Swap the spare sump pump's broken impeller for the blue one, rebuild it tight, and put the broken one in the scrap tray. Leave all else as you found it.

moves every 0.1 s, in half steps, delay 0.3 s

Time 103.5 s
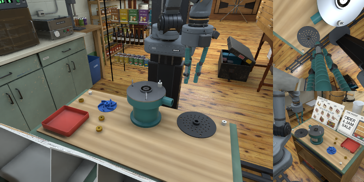C531 R549575399501600499407501538029e543468449

R444512519
R472512509
R491506503
hold
hold
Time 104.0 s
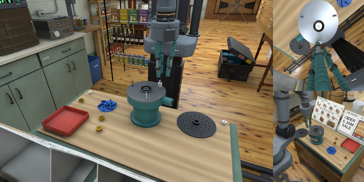C531 R524573407501600500407501538029e530467456

R500522500
R500542500
R500548500
R500540498
R500528500
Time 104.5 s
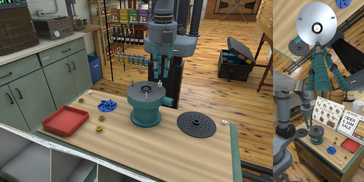C531 R523575407500600500408500538029e530467454

R500518500
R500510500
hold
hold
hold
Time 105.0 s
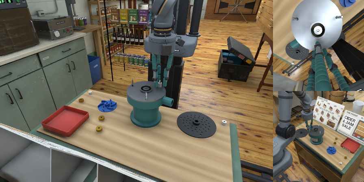C531 R523585407500600500407500538029e529469448

R500500500500500500483
hold
hold
hold
hold
hold
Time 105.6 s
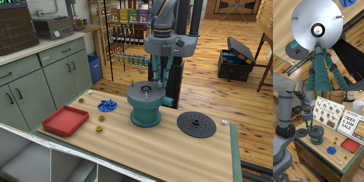C531 R523586407500600500407500538024e529469447

R500500500500500500494
hold
R500490500
R500472500
R500456500
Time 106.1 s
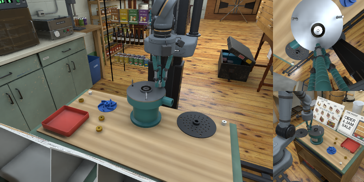C531 R523586407500600500407500538016e529469447

R502448500
R484452509
R453464522
R419478537500500500500
R394492550
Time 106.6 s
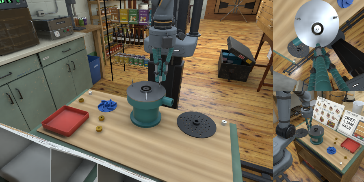C531 R523577407500600500407500538016e530467453

R383500555
R381504556
R383516555
R387532553
R394552550
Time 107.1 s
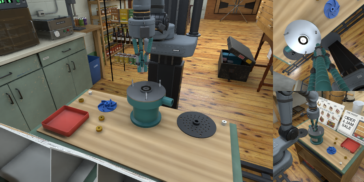C531 R502572417501600499407501538016e520466463

R403570546
R409582543
R414588542
R416590540
R419594537
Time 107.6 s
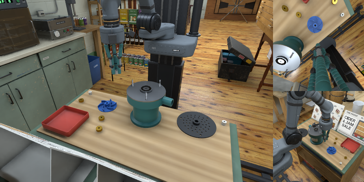C531 R472583431501600500407501538016e500468463

R434596529
R456598519499500504500
R478588508
R494566501
R500538498
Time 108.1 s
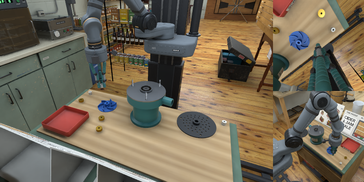C531 R451608442502600500407502538016e472482457

R502514498
hold
hold
R500506498500500498540
R500506498500500500540
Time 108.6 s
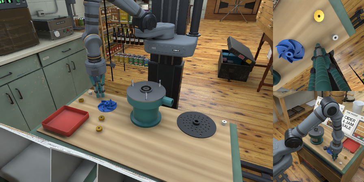C531 R448622443500600500407500538016e463492453

R502504498500500500540
R502502498500500500540
R502502500500500500534
hold
hold
